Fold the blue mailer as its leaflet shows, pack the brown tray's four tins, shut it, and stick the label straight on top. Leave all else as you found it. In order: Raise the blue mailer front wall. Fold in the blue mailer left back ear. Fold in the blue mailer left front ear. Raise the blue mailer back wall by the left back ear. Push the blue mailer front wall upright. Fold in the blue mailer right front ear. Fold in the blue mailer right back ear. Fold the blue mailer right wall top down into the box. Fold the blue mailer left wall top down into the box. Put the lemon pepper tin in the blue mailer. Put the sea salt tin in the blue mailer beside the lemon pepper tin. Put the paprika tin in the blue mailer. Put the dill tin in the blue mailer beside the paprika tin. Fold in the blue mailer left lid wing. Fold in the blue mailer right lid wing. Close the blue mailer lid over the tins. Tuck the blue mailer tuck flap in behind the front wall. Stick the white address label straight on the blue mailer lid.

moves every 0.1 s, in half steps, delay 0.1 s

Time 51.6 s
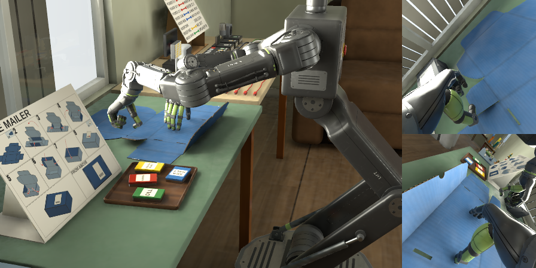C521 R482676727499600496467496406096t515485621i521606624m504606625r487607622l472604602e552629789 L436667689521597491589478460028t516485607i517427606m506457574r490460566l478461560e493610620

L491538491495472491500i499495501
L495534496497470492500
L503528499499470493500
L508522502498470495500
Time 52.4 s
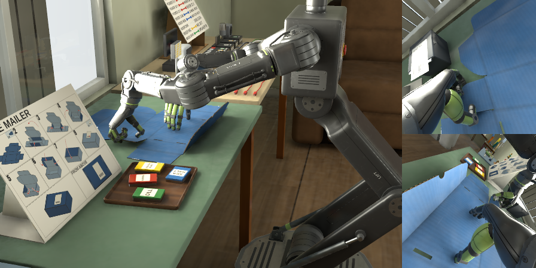C521 R482676727499600496467496406096t515486621i521606624m504606625r487607622l472604602e552629789 L438677688535594498594465494031t516485607i516421607m506457574r490460566l478461560e493614628

L522476506499494488500
Rm499491502 L516460517501498485500
L513452528501500480500i501505499
L512454535500502478500i501507498
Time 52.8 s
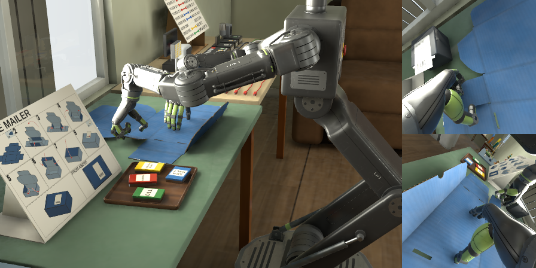C521 R482676727499600496467496406096t515486621i521606624m505606625r487607622l472604602e552629789 L442671689543590499590457500034t516485607i515416609m506456574r490460566l478461560e492613628

Rm498492502 L510472529501504485500i502509497
Li502511496
Li502513495
Rm498492502 L507498514i503514495
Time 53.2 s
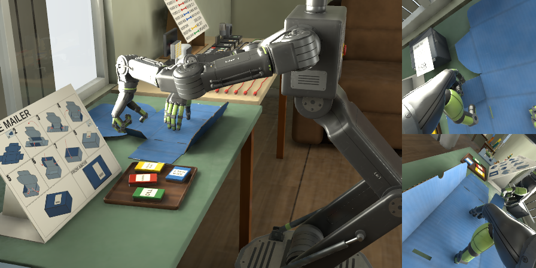C521 R482676727499600496467496406096t515486621i521606624m505606625r487607622l472604602e552629789 L442666691550586498586450501034t516485607i515415610m506458572r490460566l478461560e491609635

Li503515494m501499503
Rm498493502 Li503515493
L511496523505504498500i503516493e498494504
L519484544504504495500i503516492
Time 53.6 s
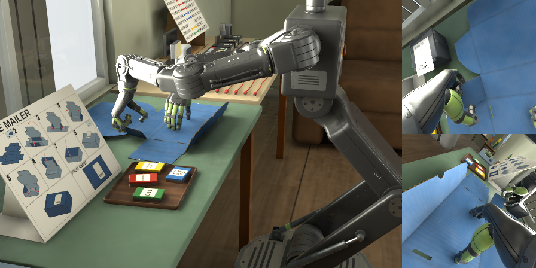C521 R482676727499600496467496406096t515486621i521606624m504606625r487607622l472604602e552629789 L442666691550586498586450502033t516485607i515416609m507458572r490460566l478461560e491609635

Rm498493502 L525478563505508494500i503517492m500498504
Rm498496502 L529486569505514494500i503517492m500497506
L531500566506522496500i504516492
Rm498499502 L519508544504526502500m499499501
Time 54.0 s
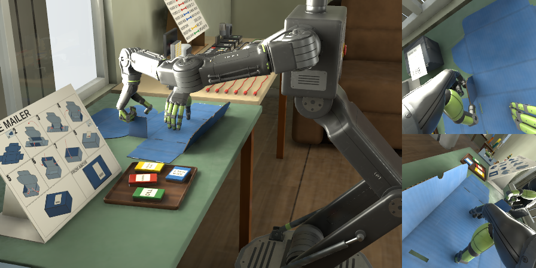C521 R482676727499600496467496406096t515487622i521606624m504602626r487607622l472604602e552629789 L447662702553584496584446496026t516485607i518432602m507456576r490460566l478461560e490606642

Rm498499502 L514512536504526506500i500500499
Rm498500501 L516526536504516515500i499497502m500501498
L519540540504506524500i498495504
Rm498501501 L519550535505500527500i498493505
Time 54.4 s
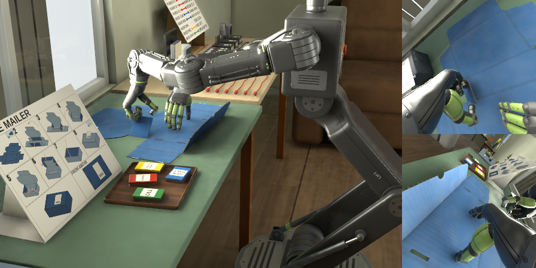C521 R482675727499600496467496406096t515488622i521606624m504603626r487607622l472604602e552629789 L450667710545589491587454483026t516485607i518432602m506456575r490460566l478461560e491609646

Rm498502501 L514546527505500522500i498493504
L506526512i499493503
Rm498503501 L498498499500500500500i499494502
Rm499504501 L490464489500500491500
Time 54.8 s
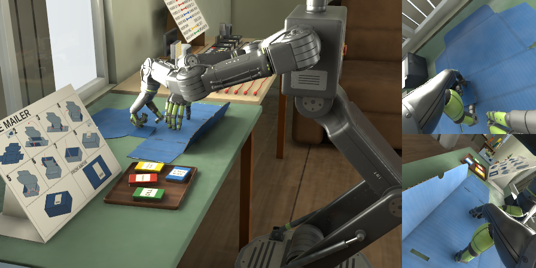C521 R482675727499600496467496406096t515488622i521606624m504603626r487607622l472604602e552629789 L453674715534594493592465482030t516485607i516423607m506457575r490460566l478461560e493614644

L486442478498500486500i499497501e489464495
Rm499505500 L486434469497504488500e487458485
L488436465499510493500i500500499
Rm498506500 L489440462500512496500i500501499
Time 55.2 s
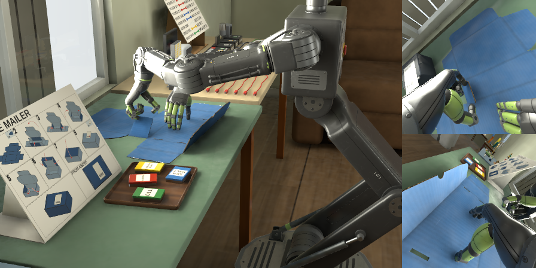C521 R482675728499600496467496406096t515488622i521606624m504604626r487607622l472604602e552629789 L451662710541591491589458481032t516485607i515420608m506457575r490460566l478461560e491608643

L501444456501520498500i500502500
Rm498507500 L529458449502538501500i500501500
Rt498504501 L549468444501552503500
Rm498507500 L558474443502556501500
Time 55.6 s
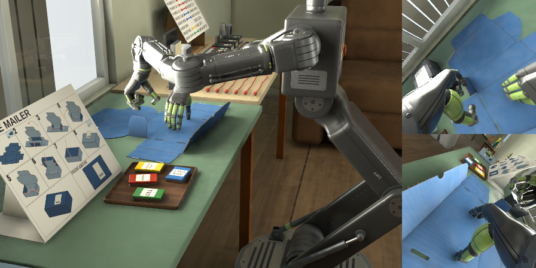C521 R482676728500600496467496406096t515489622i521606624m504604626r487607622l472604602e552629789 L454652700538591483583459462031t516485607i516422608m506457575r490460566l478461560e490604632

L560474444502558501500
Rm499507500 L562474445502560501500
Rm499507499 L562472445502560501500e518490429
Rm499507499 L562474443503558499500e522488431
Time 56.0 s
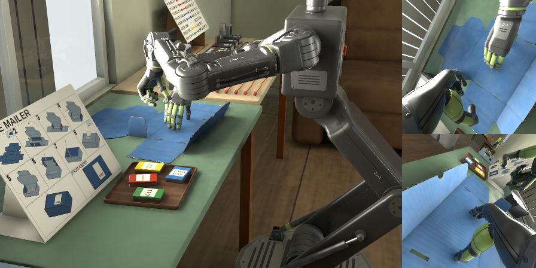C521 R482676728499600496467496406096t515488622i521606624m504606626r487607622l472604602e552629789 L467646687525592470560461430031t516485607i516422607m506457575r490460566l478461560e492603615

Rt498504500 L552478452503550499500e520490443
L527488475501526498500e511496472
L507496494501508498500e503500495
Rm500502501 Le500500500
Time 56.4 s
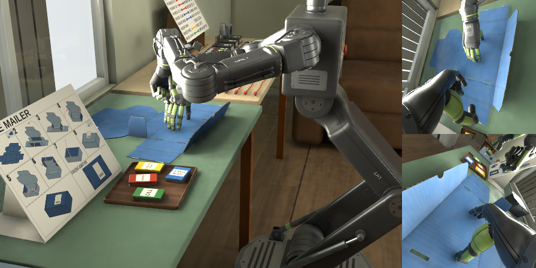C521 R482676728500600497467497406096t515488622i521606624m503609624r487607622l472604602e552629789 L475642679515593466538463415031t516485607i516422607m506457575r490460566l478461560e496601603

hold
Rm500501501
Rm500500501
hold
Rm500499501
hold
Rm500498501
hold
Rm500497502
hold
Rm500496502
R506528501
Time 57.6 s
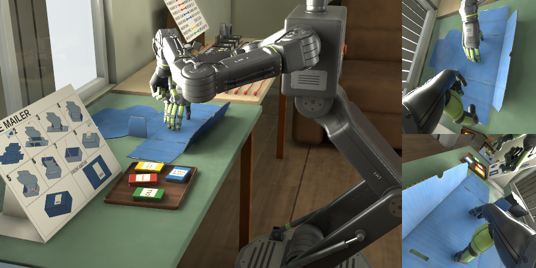C521 R482676728500600497467497406096t515488622i521606624m504609625r487607622l472604602e552629789 L475642679516593466538462415031t516485607i516422607m506457575r490460566l478461560e496601603

Rm500496501
Rm500495501
hold
Rt497505501m500494502
hold
Rm500494502
Rm500494502
Rm500493502
hold
hold
Rm501493502
Rm501492502
hold
hold
hold
Rm501491503
hold
hold
Rm501490502
hold
hold
hold
hold
Rm500490502
Rm500489502
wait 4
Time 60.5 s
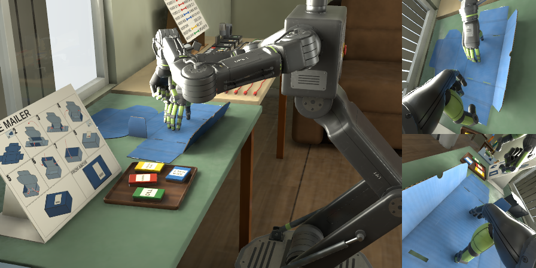C521 R481676727499600496467496406096t515487622i521606624m504607625r487607622l472604602e552629789 L475642679516593466538462415031t516485607i516422607m506457575r490460566l478461560e496601603

Rm501489501
hold
Rm501488501 Li505507504
Rm501488502
Li504507504
R507528503 Li502489503
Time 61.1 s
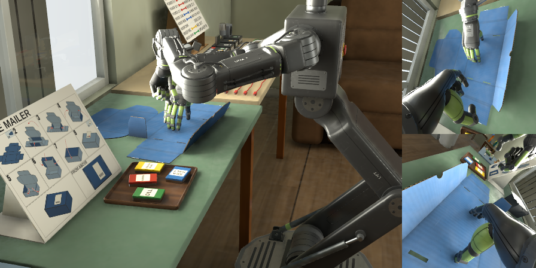C521 R481676727500600497467497406096t515487622i521606624m504607624r487607622l472604602e552629789 L475642679516593466538462415029t516485607i520426611m506457575r490460566l478461560e496601603

Li502485503
Rm501487503 Li502485502
Li501484500
Li501484499
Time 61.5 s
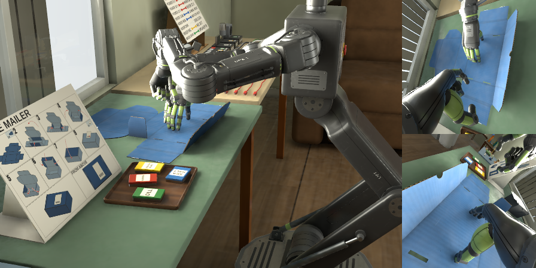C521 R481676727500600497466497406096t515486622i521606624m504607625r487607622l472604602e552629789 L475642679516593466538462415035t516485607i523414615m506457575r490460566l478461560e496601603

Li501484498
Li501484497
Li501484495
Li501486495
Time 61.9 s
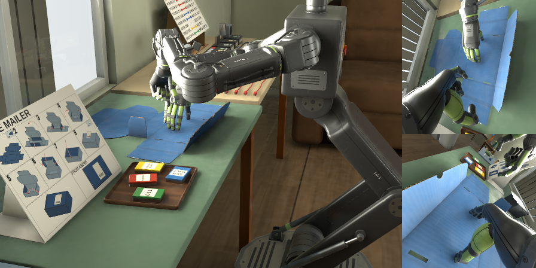C521 R481676727499600496466496406096t515486622i521606624m504607625r487607622l472604602e552629789 L475642679516593466538462415045t516485607i524393613m506457575r490460566l478461560e496601603

Li501489496
Rm501487503 Li501493498
Li500494499
R507530503m501486502 Li500495499
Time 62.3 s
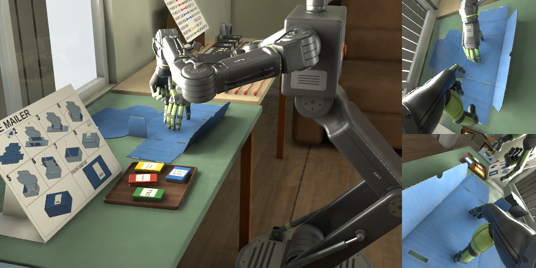C521 R481676727499600496466496406096t515486622i521606624m504607625r487607622l472604602e552629789 L475642679516593466538462415053t516485607i525377608m506457575r490460566l478461560e496601603

Li500495498
L503500495498502499500i501494498
L528508460496512500500i501495498
L557518418492524498500i501495498
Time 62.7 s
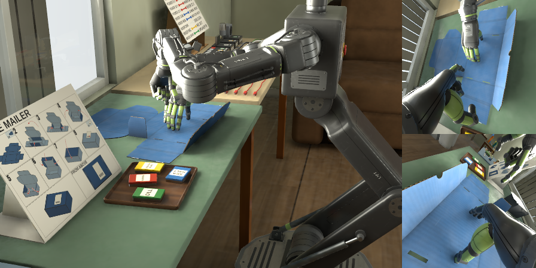C521 R481676727499600496466496406096t516486621i521606624m504607625r487607622l472604602e552629789 L476642677515592465536462415057t516485607i526369605m506457575r490460566l478461560e497601603

L572520395488528497500i500495497
L577520390488530497500i500495497
L576522392488532497500i500495496
L569528398486530496500i500495496
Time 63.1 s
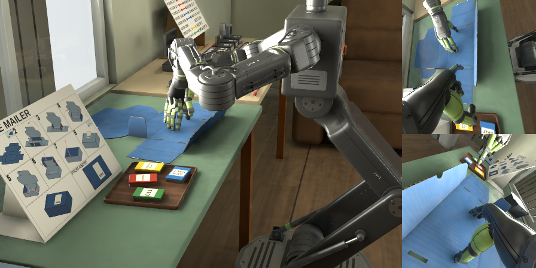C521 R481676727499600496467496406096t516486621i521606624m504606625r487607622l472604602e552629789 L491647655508589456517455412061t516485607i526362602m506457575r490460566l478461560e507601586

L533558431490522498500i500496496
L489588472495512497500i500497497
L459562498
L447508510498502499500e477504520
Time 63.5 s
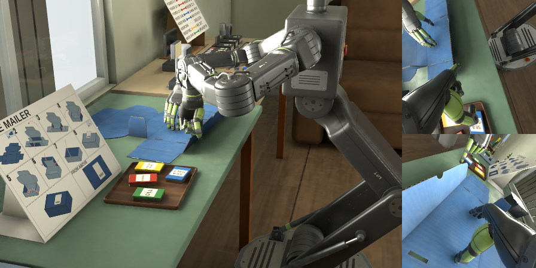C521 R481676727499600496466496406096t515486621i521606624m504606625r487607622l472604602e552629789 L495661642503586450504450414063t516485607i526357597m506457574r490460566l478461560e518601575

L447478519e470494526
R508532506 L453474529i500499500
L461476541
L468476549i500499499
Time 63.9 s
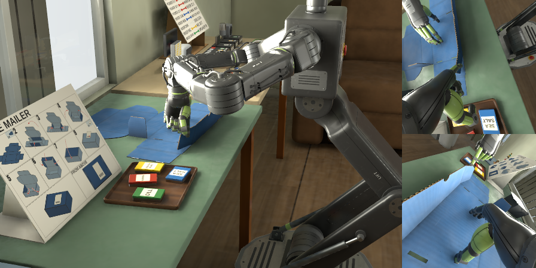C521 R481676727499600496466496406096t515486621i521606624m504606625r487607622l472604602e552629789 L484657646503586449504449414063t516485607i527357598m506457574r490460566l478461560e512602581

L481482555i499498497
L490486559i499495493
L498490559500504500500i499495494
Rm501487503 L506494558500510500500i499495494
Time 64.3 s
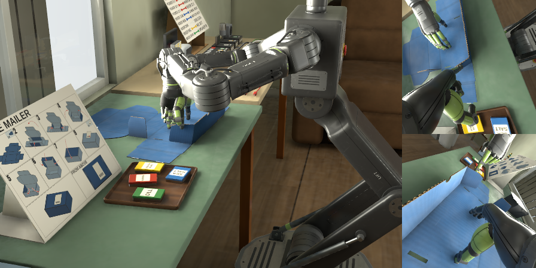C521 R481676727499600496466496406096t515486621i521606624m504606625r487607622l472604602e552629789 L481654657502586449504449414063t516485607i526358599m506457574r490460566l478461560e504603590

L506500552502520501500i500495494
L505504545502528501500i502495493
L517510539501520498500i504496493
Rm501487502 L536514532501508498500i505496493
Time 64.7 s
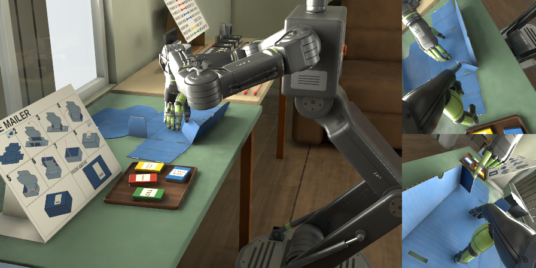C521 R481676727499600496466496406096t515486621i521606624m504606626r487607622l472604602e552629789 L482654668494586450491450414065t516485607i526353593m506457574r490460566l478461560e499605599

L550518521500502500500i505496493
L552520511
R506530505 L536514504i501496493
L513502502i498496493
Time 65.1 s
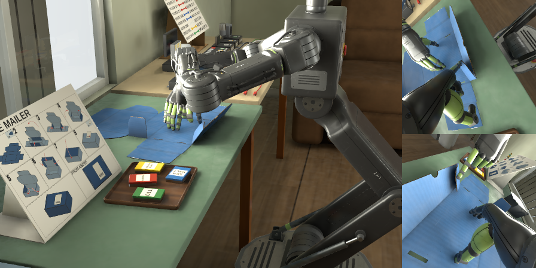C521 R481676727499600496466496406096t515486621i521606624m504606625r487607622l472604602e552629789 L492658672494586450489450414066t516485607i530351590m506457574r490460566l478461560e499608602

L488474497i495496494
L476444491i494497495
L477426483i495499499e496458489
L486424478i500504507
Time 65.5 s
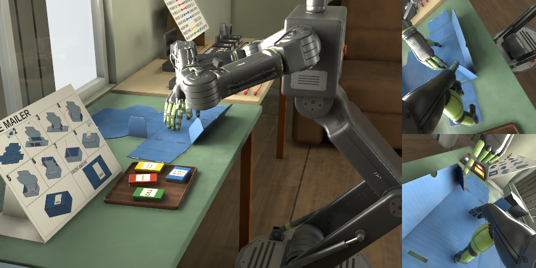C521 R481676727499600496466496406096t516486621i521606624m504606625r487607622l472604602e552629789 L490650670494586450489450414068t516485607i524348585m506457574r490460566l478461560e498606601

L495452487i503506509
L498482495i503507509
Li502505506
hold
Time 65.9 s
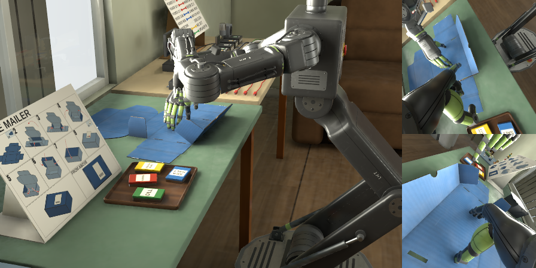C521 R481676727499600496466496406096t516486621i521606624m504606625r487607622l472604602e552629789 L489642667494586450489450414064t516485607i526355595m506457574r490460566l478461560e498600599

hold
hold
Rm500487501 L498500504
hold
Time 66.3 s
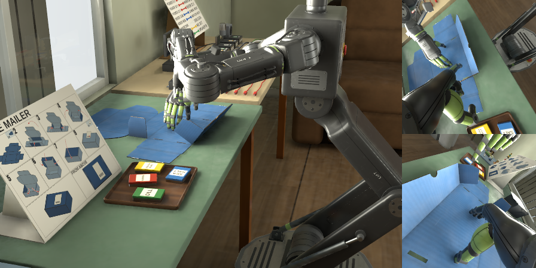C521 R481676727499600496467496406096t516486621i521606624m504606625r487607622l472604602e552629789 L489642667494586450489450414063t516485607i527357597m506457574r490460566l478461560e498600599

hold
R508530506
hold
Rm501487502
hold
Rm501487503 Lt500500501i500502502m500500501
Lt501504508i498510511m499499513r500500504l501501501
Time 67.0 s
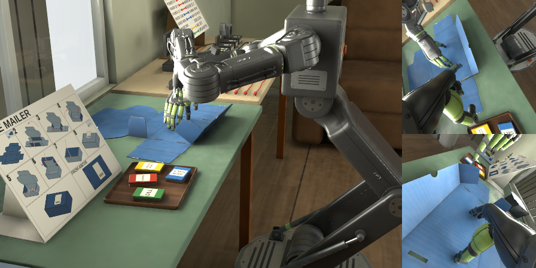C521 R481676727499600496467496406096t515486621i521606624m504606625r487607622l472604602e552629789 L488642667494586450489450414063t516485607i527357597m506457575r490460566l478461560e498600599

Lt502513515i496521519m498487534r499497528l502503515
Lt502523514i495530522m498458546r497470551l499489539
Lt498522507i497522514m499446534r495438547l493455545
Li498517508m500454515r497438524l492438526
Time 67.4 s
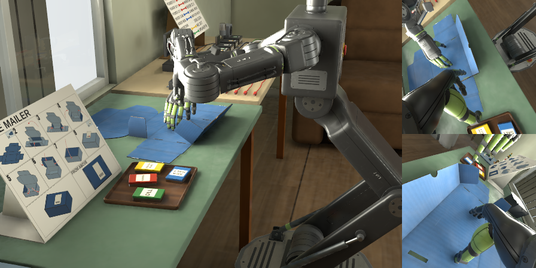C521 R481676727499600496467496406096t515486621i521606624m504607625r487607622l472604602e552629789 L488642667494586450489450414082t518503624i522382619m504431619r488446610l479459590e498600599

Lm500475502r501464504l493452504
Lm500489500r502487498l499476494
Lr501496499l500490496
Ll501495497
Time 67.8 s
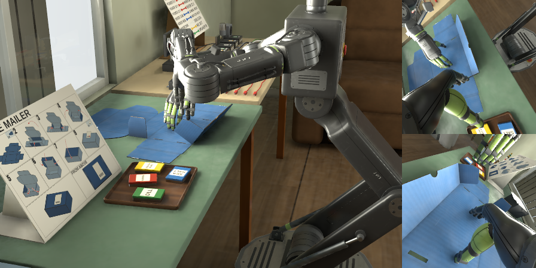C521 R481676727499600496467496406096t515486621i521606624m504607625r487607622l472604602e552629789 L488642667494586450489450414096t515512623i521398625m504395626r488394622l471399604e498600599

L495500506503502499500t500490501i500503500m500506500r500506500l501504502
L473502525511506496500t500484501i500509500m500512500r500512500l500510505
L449504542520510494500t500485501m500511500r500512500l500511505
L436504551526512492500t500488500i500506499m500511500r500512500l500511503
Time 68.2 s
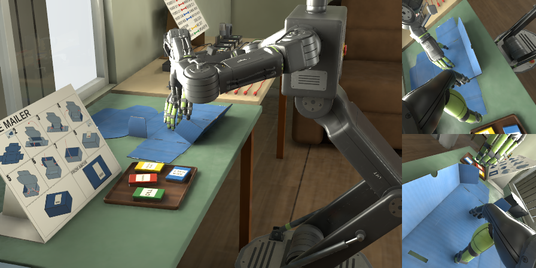C521 R481676727499600496467496406096t515486621i521606624m504607625r487607622l472604602e552629789 L485642671494589455486455412080t515500624i521406627m504403626r488403622l472405607e498601600

L432504554528514493500t500487500i500507499m500512500r500512500l500512501
L432506554528514493500t500487500i500510500m500512500r500512500l500512500
L435506553528514493500t500488500i500510500m500512500r500512500l500511500
L436506551528514493500t500491500i500511500m500512500r500512500l500505500
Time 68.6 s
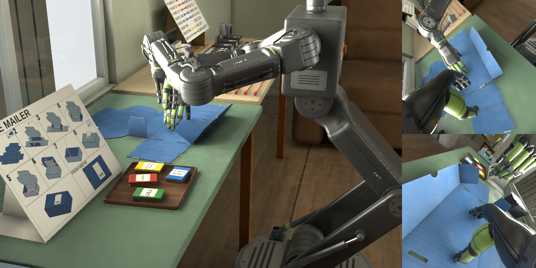C521 R481676727499600496467496406096t515486621i521606624m504607625r487607622l472604602e552629789 L471644683496597474474474407053t515485625i521416626m504417626r488418622l472421609e495604607

L434508551527512495500t500498500i500511500m500505500r500505500l500503500
L433510552527512495500t500498500i500505500m500506500r500505500
Rm501486502 L434516551524512496500t500501500m500501500l500501500
L434530542517508497500t501490498i500505499m500504499
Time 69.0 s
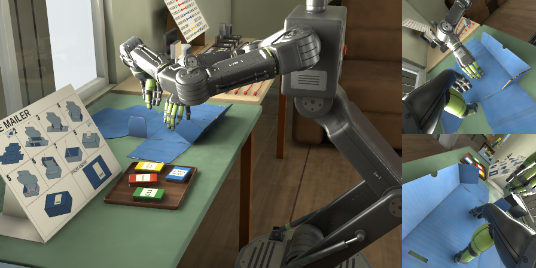C521 R481676727499600496467496406096t515486621i521606624m504607625r487607622l472604602e552629789 L456646695500600494465495407038t515479625i521426626m504427626r488427622l472425609e493608618

L442540530t500499500i500502500m500501500
L465528517t500491498i500506499m500504499
L488510506t499504501i500499500m499500500
hold
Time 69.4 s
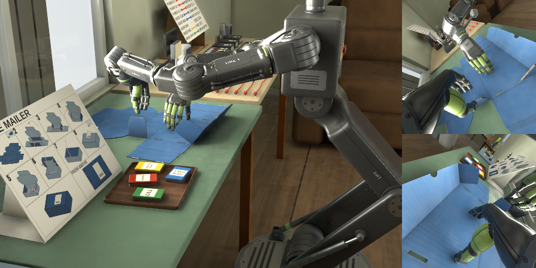C521 R481676727499600496467496406096t516486621i521606624m504607625r487607622l472604602e552629789 L447652700501600500462500407027t515473623i521431625m504430625r488428622l472426609e491609633

Lt500505501
Lm500499500
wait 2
L501498498
hold
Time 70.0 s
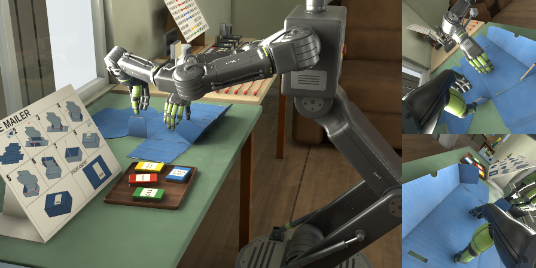C521 R481676727499600496467496406096t516486621i521606624m504607625r487607622l472604602e552629789 L447652700500600499463499407034t515478624i521429625m504428625r488428622l472426609e491609632

hold
hold
hold
hold
hold
Rt496506501
hold
hold
Rm500486503
hold
hold
Rm500486502
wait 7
L500514500t500495500i500504500m500504500r500505500l500505500
L500528500e503508499
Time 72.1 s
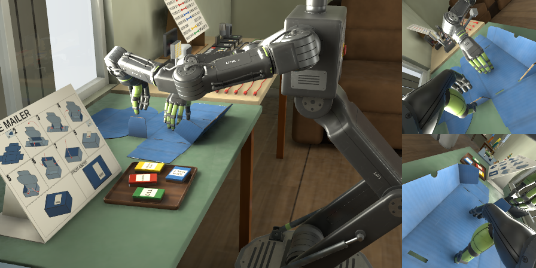C521 R481676727499600496467496406096t515486622i521606624m504606626r487607622l472604602e552629789 L447652700500600499463499407034t515478624i521429625m504428625r488428622l472426609e491609632

L500534500t500495500i500505500m500505500r500505500l500505500e502508501
L500532500t500495500i500505500m500505500r500505500l500505500
Rm501487501 L501532498t500496500i500505500m500505500r500505500l500505500
L501530498500502500500t500496500i500505500m500505500r500505500l500505500
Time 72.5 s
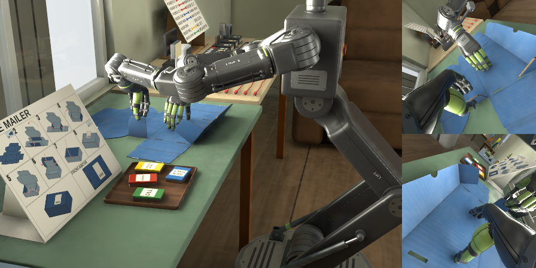C521 R481676727499600496467496406096t515486622i521606624m504606625r487607622l472604602e552629789 L447658700500600499463499407023t515472624i521434625m504434625r488435622l472432609e491611632

L500520500t500496500i500505500m500505500r500505500l500506500
Rm501487502 Lt500496500i500505500m500505500r500505500l500506500
Lt500495500i500505500m500505500r500505500l501506500
Lt500495500i500505500m500505500r500505500l501506500
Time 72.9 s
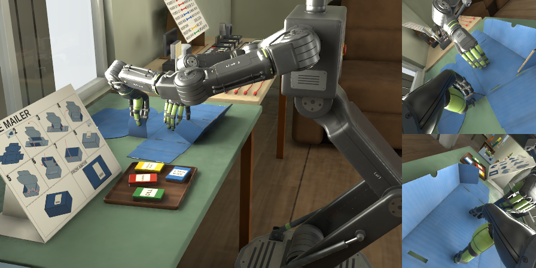C521 R481676727499600496467496406096t515486622i521606624m504606625r487607622l472604602e552629789 L447663699500600499462500408011t515467625i521440625m504440625r488441622l472440609e492613633

Lt500495500i500505500m500505500r500505500l500506500
Lt500495500i500506500m500505500r500505500l500504500
Lt500495500m500505500
Rm501487503 L503498499t500490497i500504498m501501499r500502499l500503500
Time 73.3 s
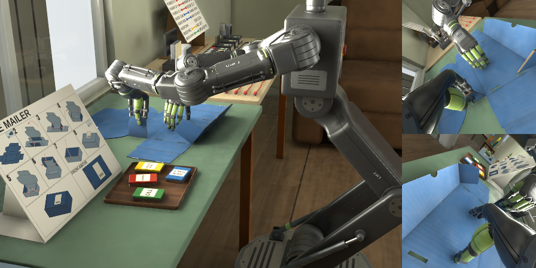C521 R481676727499600496467496406096t515486622i521606624m504606625r487607622l472604602e552629789 L447663699500600499462500408001t515462625i521446626m504446626r488447622l472447609e492613633

L516500494t502479491i500509495m501503497r500503498
L532500489t504470485i499514493m501506496r501505498
L541502484m500507496r501504498l501502499
L544504481t505471486i498515494m500507497l502503499
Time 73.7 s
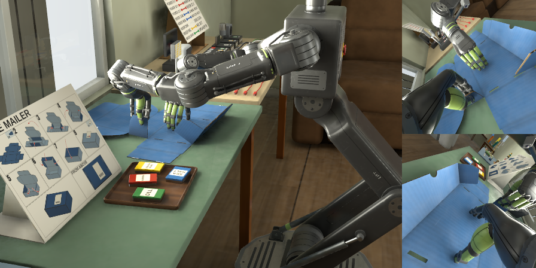C521 R481676727499600496467496406096t516486622i521606624m505607625r487607622l472604602e552629789 L449662699500600500462499408000t514460624i521448625m504447624r487448622l471449610e493614629

L546512482500498500500i499515493
L546520482501498503500t507471486
L545528479503500508500r500502499l500502499
Rm496486502 L543538480504500511500e526518441
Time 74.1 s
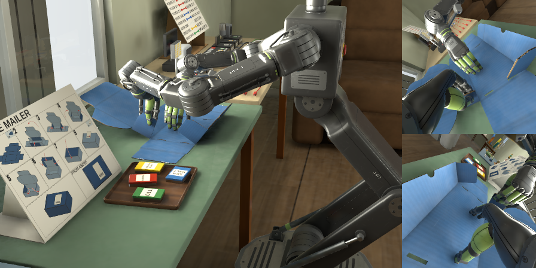C521 R482676727500600496468496406096t515486622i521606624m508607625r487607622l472604602e552629789 L457662696496600501462500407000t512460624i522448625m504448624r488448621l473450609e496617618

L540546481504500511500
Rt498506501m496486502 L537550482504500511500
R502530505m496486502 L529556485505500513500
Rm495486502 L522554486506500512500t508471486i496516493
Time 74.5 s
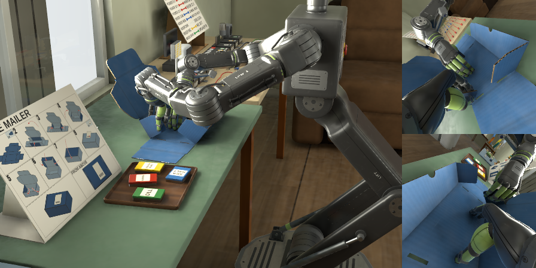C521 R482676727499600496468496405096t514486621i521606624m506607625r487607622l472604602e552629789 L465667693485599506462500408000t514460624i523447625m504448624r487448621l472450609e501620607

L511540490502500505500
L503524495
Rt500506501
hold
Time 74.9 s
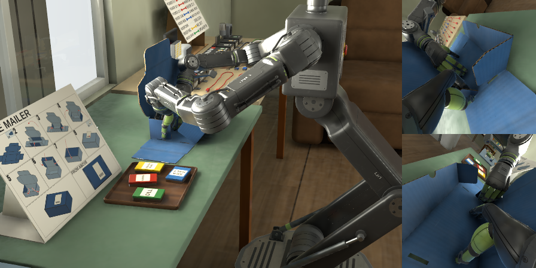C521 R482676727499600496468496405096t513486621i521606624m504606625r487607622l472604602e552629789 L468673692478597509461500408000t514459624i517447625m504447624r487448621l472450609e504623603

Rm497488503
L495514496
Rt500506501 L495518496i503517492l499501500
L495522496
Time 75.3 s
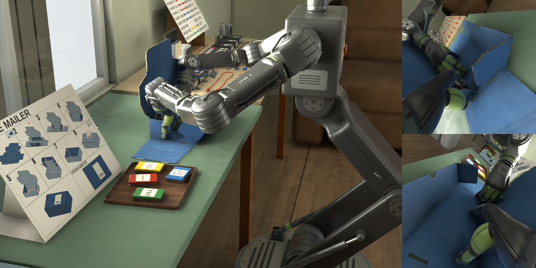C521 R482676727499600496468496405096t514486621i521606624m504605626r487607622l472604602e552629789 L468673692478597509461500408000t514459624i517447625m504447624r487448621l472450609e504623603

Rm497489502 L495522496
L495522496
Rt501506501
hold
